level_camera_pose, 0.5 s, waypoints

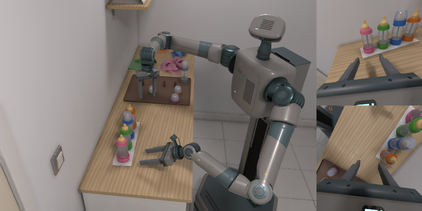R -57 910 1430, -1 100 0, -94 -2 -34, 70. L -59 1053 1066, -86 43 27, 30 0 95, 76. Base. Camera 1111, 0 57 82, 100 -1 0
R486727607499600500406498466070 L485763517414543527530500595076 B500500500

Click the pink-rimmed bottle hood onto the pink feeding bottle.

R518740650500600500406500466070 L485763517414542527530500595076
